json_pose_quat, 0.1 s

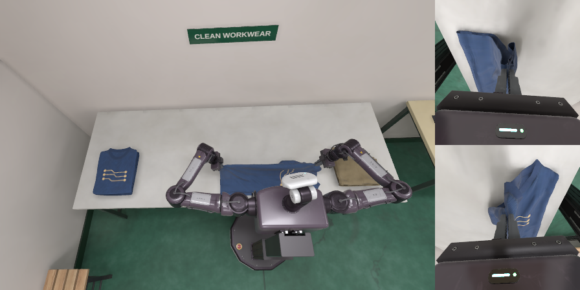R 379 -306 162, 1 33 -94, -100 0 -1, 3. L 380 308 163, 0 -33 -94, 100 1 0, 4. Base. Camera -144 279 1554, 44 3 -90, -1 -100 -4
{"right": {"position": [0.379, -0.306, 0.162], "rotation": [0.122, -0.698, 0.695, 0.118], "gripper": 0.003}, "left": {"position": [0.380, 0.308, 0.163], "rotation": [0.120, 0.695, 0.699, -0.120], "gripper": 0.004}, "base": [0.000, 0.000, 0.000]}

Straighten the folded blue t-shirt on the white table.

{"right": {"position": [0.361, -0.307, 0.180], "rotation": [0.141, -0.694, 0.692, 0.142], "gripper": 0.000}, "left": {"position": [0.361, 0.309, 0.180], "rotation": [0.139, 0.693, 0.692, -0.144], "gripper": 0.000}}
